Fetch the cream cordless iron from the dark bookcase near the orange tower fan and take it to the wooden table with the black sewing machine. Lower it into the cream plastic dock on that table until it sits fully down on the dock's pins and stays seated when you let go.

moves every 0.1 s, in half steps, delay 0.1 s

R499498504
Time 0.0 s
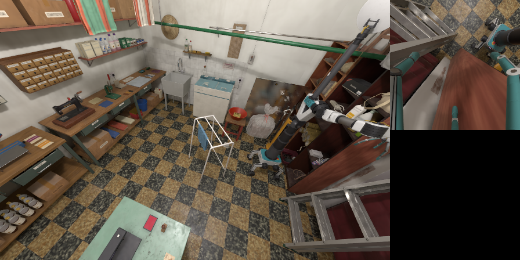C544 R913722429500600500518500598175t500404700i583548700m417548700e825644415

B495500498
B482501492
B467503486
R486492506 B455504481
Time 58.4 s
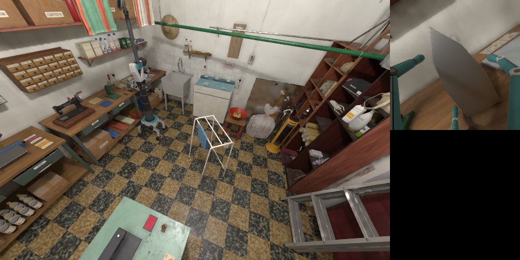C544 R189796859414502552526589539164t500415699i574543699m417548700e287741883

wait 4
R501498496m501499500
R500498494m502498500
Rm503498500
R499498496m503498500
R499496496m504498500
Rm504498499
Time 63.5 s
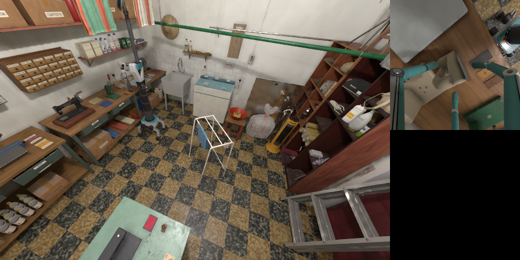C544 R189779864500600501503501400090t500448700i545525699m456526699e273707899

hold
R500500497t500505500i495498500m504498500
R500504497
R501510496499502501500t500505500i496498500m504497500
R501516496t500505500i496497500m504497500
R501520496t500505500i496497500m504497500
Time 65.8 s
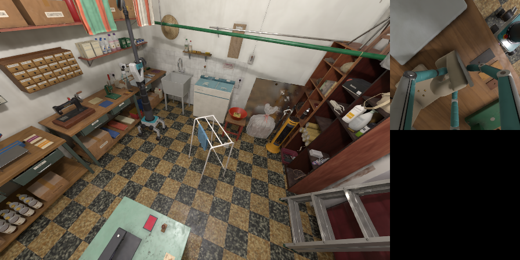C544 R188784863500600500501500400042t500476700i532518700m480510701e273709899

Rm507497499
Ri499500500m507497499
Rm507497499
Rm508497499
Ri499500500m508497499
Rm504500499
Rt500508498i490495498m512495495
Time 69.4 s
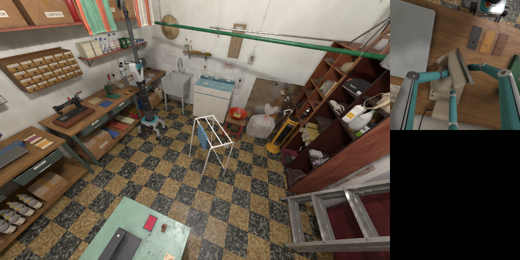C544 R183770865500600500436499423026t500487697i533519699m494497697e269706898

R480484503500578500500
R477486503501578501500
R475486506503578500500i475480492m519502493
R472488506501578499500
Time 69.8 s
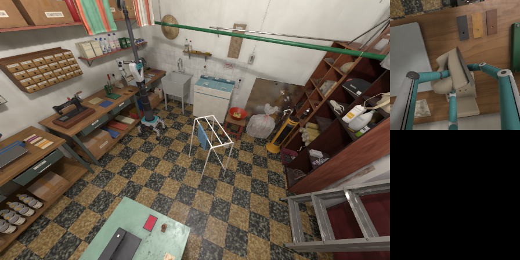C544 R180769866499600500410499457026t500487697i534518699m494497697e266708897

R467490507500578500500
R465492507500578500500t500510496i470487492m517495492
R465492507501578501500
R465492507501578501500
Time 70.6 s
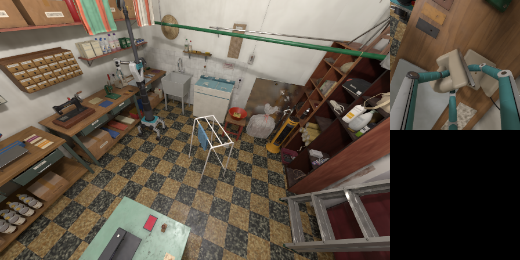C544 R168769869500600500409500541026t500487696i533519699m494496696e257711890

R455492508501576501500e460502474
R449494511501576501500e455502469
R442492513501574501500m518499492e449500463
R436492515501574501500e444496457
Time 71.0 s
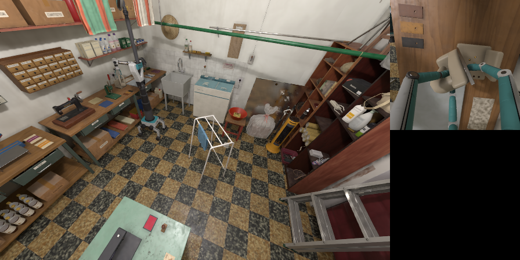C544 R160769871500600501434500575026t500487696i534518700m494496696e251712886

R438492514501568501500e442494456
R443492514503562503500e445492459
R452492511503552503500e453490465
R466492508501540501500e463490472
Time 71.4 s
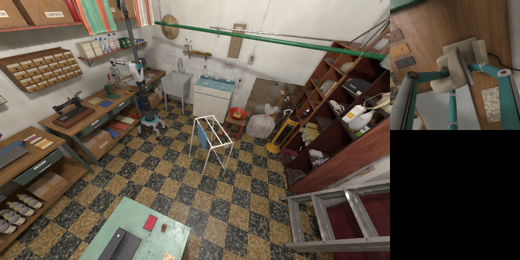C544 R150769874500600501466499594026t500487696i534518700m494496696e242712879

R479490504501526501500i475481492m518500493e475490480
Re484496487
hold
R501492496
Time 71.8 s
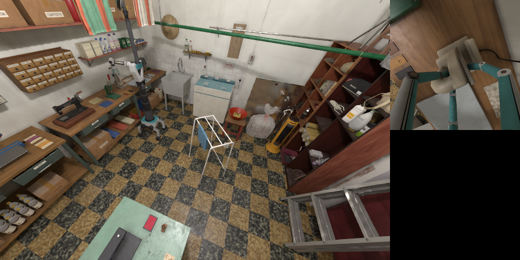C544 R146769875500600502480499598026t500487696i535517699m494497696e238711876

Ri470487492m517496492
hold
hold
R501492499500500500500i475480493m518498493
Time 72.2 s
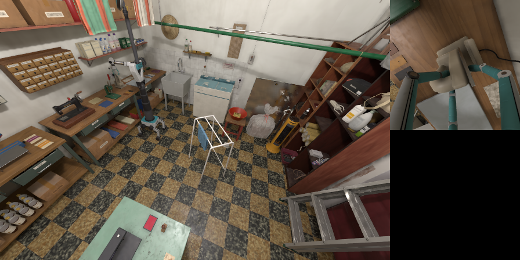C544 R146769875500600502480498598026t500487696i532521699m494496696e237711875

R497494500i477479493
R493498504499502499500
R489500506i475480492m519499492
R482504507499502499500
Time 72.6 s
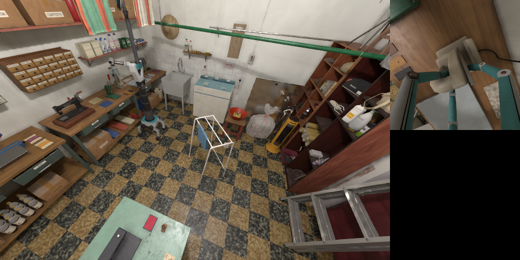C544 R145770876500600501481499598026t500487696i534518700m494496696e237711875

R477506508499502499500
R477508511
R480508508500502497500
R487510507501502499500
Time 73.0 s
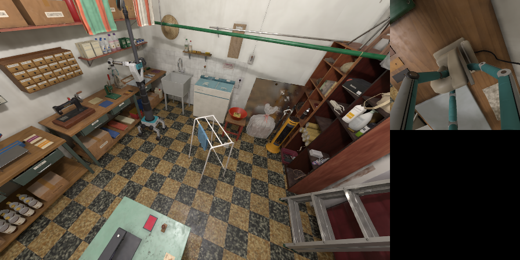C544 R141773878502600500482500598026t500487696i535517700m494496696e233709871

R490510504
R496512501
R500510500
R503508497
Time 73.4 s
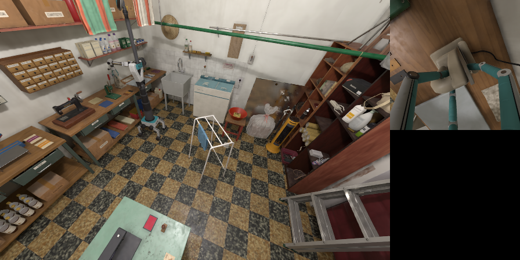C544 R139776879502600501482500598026t500487696i535517700m494496696e230708868

R504508496t500508497i480486495m513498494
Rt500503499i493495499m505500498
Rt500499500i500501500m499500500
Rt500499500i501501500m499501500
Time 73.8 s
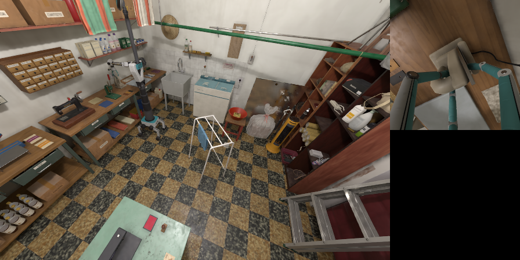C544 R139777879502600501482500598027t500486696i536518700m494496696e230709868

Rt500498500i501500500m498501500
Rt500498500i501500500m498502500
Rt500491501i504503500m493506501
Rt500481502i508506500m482516502
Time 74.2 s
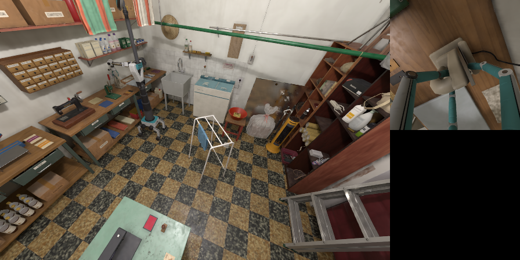C544 R139777879502600501482500598032t500483697i537519700m491497696e230709867

Rt500477502i512509500m475520503
Rt500480502i513509500m477518502
Rt500483501i514509500m481513501
Rt500484500i514509500m484510500
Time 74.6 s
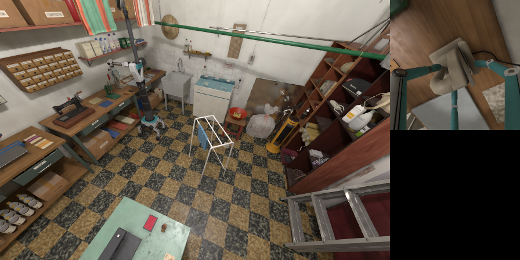C544 R139778879502600501482500598084t500456699i552529700m463520700e230709867

Rt500488500m489507500
Ri503502500
Ri499499500
Ri497498500m499501500
Ri497498500
Ri496498500
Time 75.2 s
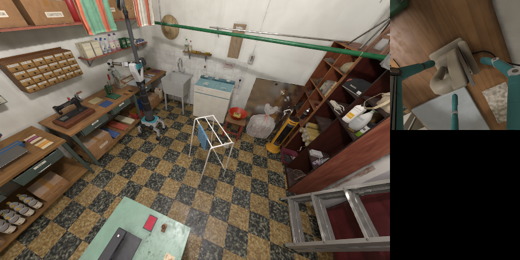C544 R139778879502600501482500598112t500441700i561535700m450529700e230709867

Ri496498500
Ri496498500
Ri496498500
Ri496498500
Ri496498500
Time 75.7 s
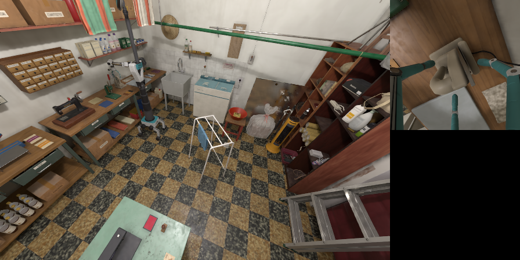C544 R139778879502600501482500598108t500441700i556532700m449529700e230709867

Ri497498500
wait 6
R504498496
hold
hold
hold
R503490497t500497500i502501500m497502500
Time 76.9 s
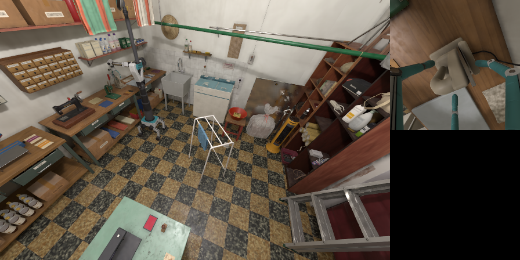C544 R139778879502600501482500598105t500441700i552530700m449529700e230709868

R504482499501500504500t500491500i507504500m492505500
R506468497503500508500t500487500i512507500m488507500
R507458496506500514500t500489500m490506500e535502538
R510448496507502521500
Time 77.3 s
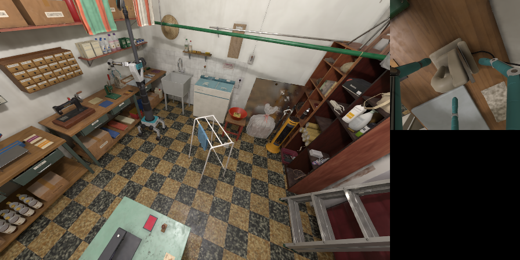C544 R139775879500600502482498598128t500429700i561535700m439535700e231710869

R511440494510500527500
R513438493513500533500
R514436492513500535500
R520440489513500535500
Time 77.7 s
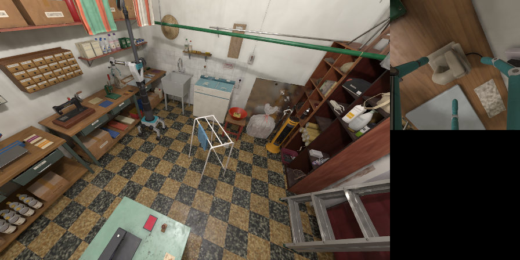C544 R139766879485599507483490598134t500426700i563537700m436537700e240711878

R524440487513500535500
R538444482513500530500
R552450476511500525500
R571456469507500518500e578502544
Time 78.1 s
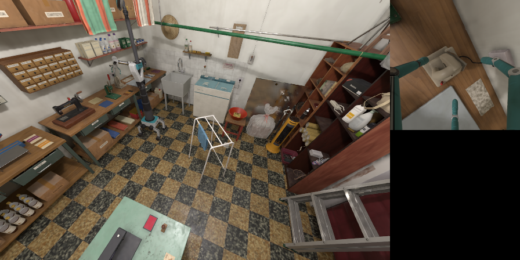C544 R142757878467593514486480597135t500426700i564537700m436537700e251714886

R585460463506500514500e578496544
R593462461503500511500
R598464459503500508500
R592468462503500506500
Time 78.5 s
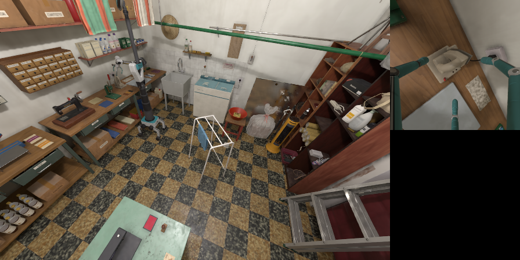C544 R155751873458589517488476596135t500426700i564537700m436537700e264714893

R582472466501500504500
R564478473
R547484479501500501500
hold
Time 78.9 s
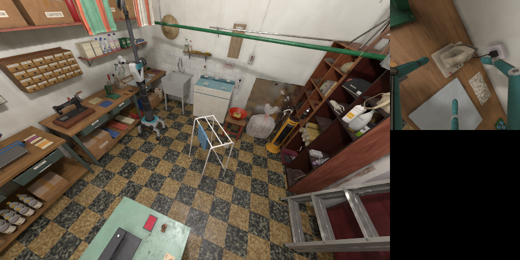C544 R167746869456588518489475596135t500426700i564537700m436537700e273713897

R514494492
R504496496500500500500
hold
hold
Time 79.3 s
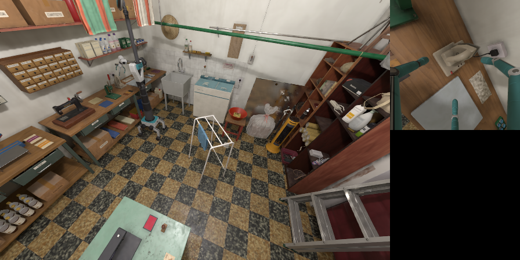C544 R169746868456588519489474596135t500426700i564537700m436537700e275713898

hold
hold
hold
hold
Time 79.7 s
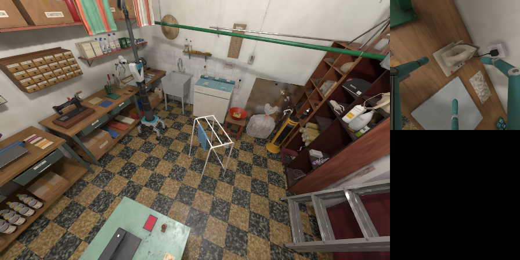C544 R169746868456588518489474596135t500426700i564537700m436537700e275713898

R500498497
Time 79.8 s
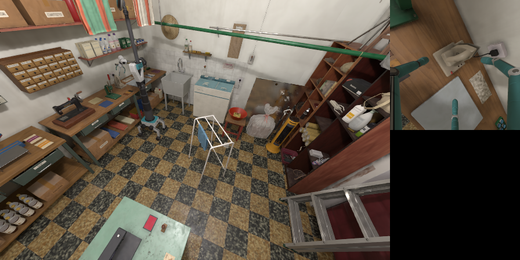C544 R169746868456588518489474596135t500426700i564537700m436537700e275713898

hold
hold
hold
hold
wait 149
done
